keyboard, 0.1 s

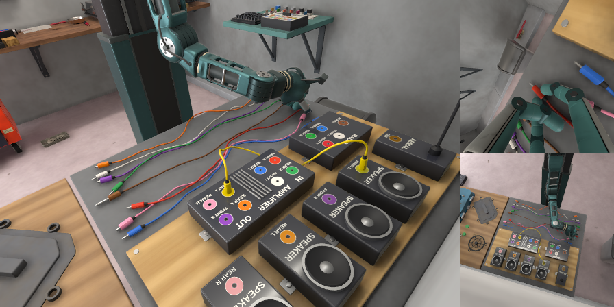R 208 418 771, 49 76 42, -58 64 -50, 25, tips 0 30 107, 14 8 152, -14 8 151. Base. Camera 436, -5 61 79, 100 8 0

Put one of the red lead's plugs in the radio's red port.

> z4 index 1 1 1 middle -1 1 2
